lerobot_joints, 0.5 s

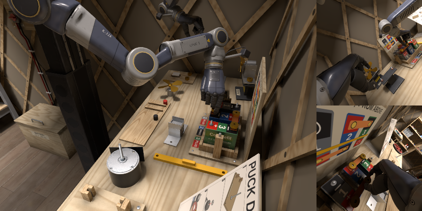R joints -19 55 -50 48 9 -113 125, 520 -1 134, 0 1 -100, 22 -97 0, 10, tips 13 29 124, 15 63 125, 7 45 63, -10 43 56, -22 42 51. L joints 20 99 131 116 -59 -115 -164, 364 347 260, 48 -21 -85, -78 35 -52, 31, tips 15 -15 125, 15 -78 125, 6 -43 74, -10 -41 66, -22 -39 59. Torso joints 711. Base. Camera 579 -625 574, -34 75 -57, 92 38 -5
{"right_j1.pos": -19.4, "right_j2.pos": 54.7, "right_j3.pos": -49.7, "right_j4.pos": 47.5, "right_j5.pos": 8.8, "right_j6.pos": -112.5, "right_j7.pos": 124.9, "right_grip.pos": 11, "right_thumb_x.pos": 12.7, "right_thumb_y.pos": 28.9, "right_thumb_z.pos": 124.3, "right_index_x.pos": 15.3, "right_index_y.pos": 62.8, "right_index_z.pos": 125.4, "right_middle_x.pos": 6.7, "right_middle_y.pos": 45.1, "right_middle_z.pos": 62.8, "right_ring_x.pos": -9.8, "right_ring_y.pos": 42.6, "right_ring_z.pos": 55.9, "right_little_x.pos": -22.0, "right_little_y.pos": 41.9, "right_little_z.pos": 50.8, "left_j1.pos": 20.2, "left_j2.pos": 98.8, "left_j3.pos": 130.9, "left_j4.pos": 115.8, "left_j5.pos": -59.0, "left_j6.pos": -115.5, "left_j7.pos": -163.9, "left_grip.pos": 32, "left_thumb_x.pos": 15.2, "left_thumb_y.pos": -15.1, "left_thumb_z.pos": 124.6, "left_index_x.pos": 15.0, "left_index_y.pos": -78.2, "left_index_z.pos": 125.5, "left_middle_x.pos": 6.1, "left_middle_y.pos": -43.3, "left_middle_z.pos": 74.2, "left_ring_x.pos": -9.8, "left_ring_y.pos": -40.6, "left_ring_z.pos": 65.7, "left_little_x.pos": -21.6, "left_little_y.pos": -38.7, "left_little_z.pos": 59.4, "t1.pos": 711.0, "forward.pos": 0.0, "left.pos": 0.0, "turn_left.pos": 0.0}

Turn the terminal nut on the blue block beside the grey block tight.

{"right_j1.pos": -22.3, "right_j2.pos": 56.9, "right_j3.pos": -46.4, "right_j4.pos": 41.2, "right_j5.pos": 9.8, "right_j6.pos": -113.6, "right_j7.pos": 130.0, "right_grip.pos": 0, "right_thumb_x.pos": 17.3, "right_thumb_y.pos": 41.4, "right_thumb_z.pos": 121.4, "right_index_x.pos": 16.8, "right_index_y.pos": 51.9, "right_index_z.pos": 122.4, "right_middle_x.pos": 6.7, "right_middle_y.pos": 45.1, "right_middle_z.pos": 62.4, "right_ring_x.pos": -9.8, "right_ring_y.pos": 43.2, "right_ring_z.pos": 56.0, "right_little_x.pos": -21.6, "right_little_y.pos": 41.5, "right_little_z.pos": 51.3, "left_j1.pos": 20.2, "left_j2.pos": 98.9, "left_j3.pos": 130.9, "left_j4.pos": 115.8, "left_j5.pos": -59.0, "left_j6.pos": -115.4, "left_j7.pos": -163.8, "left_grip.pos": 32, "left_thumb_x.pos": 15.1, "left_thumb_y.pos": -14.6, "left_thumb_z.pos": 124.6, "left_index_x.pos": 15.0, "left_index_y.pos": -78.0, "left_index_z.pos": 125.5, "left_middle_x.pos": 6.1, "left_middle_y.pos": -43.8, "left_middle_z.pos": 73.6, "left_ring_x.pos": -9.9, "left_ring_y.pos": -40.7, "left_ring_z.pos": 64.9, "left_little_x.pos": -21.3, "left_little_y.pos": -38.8, "left_little_z.pos": 58.6, "t1.pos": 711.0, "forward.pos": 0.2, "left.pos": 0.1, "turn_left.pos": 0.0}
